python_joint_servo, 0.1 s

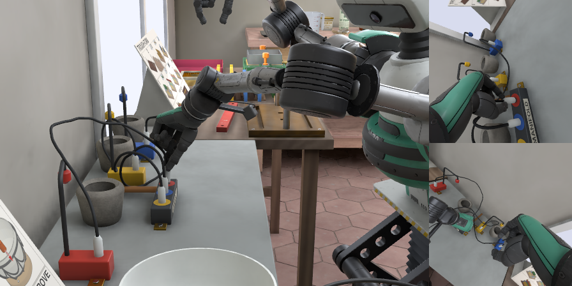R joints 130 65 -62 110 -86 110 -136, 415 -262 1223, 0 0 -100, 100 2 0, 16, tips 15 25 124, 16 68 126, 6 44 74, -10 41 66, -21 39 60. L joints 119 9 -106 92 76 -42 9, 530 -158 933, 42 9 -90, -21 98 0, 1, tips 15 -35 124, 16 -57 126, 6 -44 74, -10 -40 66, -22 -39 60. Torso joints 186. Base. Camera 615 994 1343, -15 -94 -30, -99 16 -1
right.servo_j([2.268, 1.129, -1.080, 1.919, -1.504, 1.922, -2.370])
right.gripper.move(0.016)
right.move_thumb(0.015, 0.025, 0.124)
right.move_index(0.016, 0.068, 0.126)
right.move_middle(0.006, 0.044, 0.074)
right.move_ring(-0.010, 0.041, 0.066)
right.move_little(-0.021, 0.039, 0.060)
left.servo_j([2.080, 0.157, -1.845, 1.605, 1.329, -0.736, 0.163])
left.gripper.move(0.001)
left.move_thumb(0.015, -0.035, 0.124)
left.move_index(0.016, -0.057, 0.126)
left.move_middle(0.006, -0.044, 0.074)
left.move_ring(-0.010, -0.040, 0.066)
left.move_little(-0.022, -0.039, 0.060)
torso.move(0.186)
base.move(0.000, 0.000, 0.000)

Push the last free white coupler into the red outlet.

right.gripper.move(0.015)
right.move_index(0.015, 0.068, 0.125)
right.move_middle(0.006, 0.044, 0.075)
right.move_ring(-0.010, 0.040, 0.065)
left.gripper.move(0.000)
left.move_thumb(0.015, -0.039, 0.124)
left.move_index(0.016, -0.054, 0.125)
left.move_ring(-0.010, -0.040, 0.067)
left.move_little(-0.021, -0.039, 0.060)
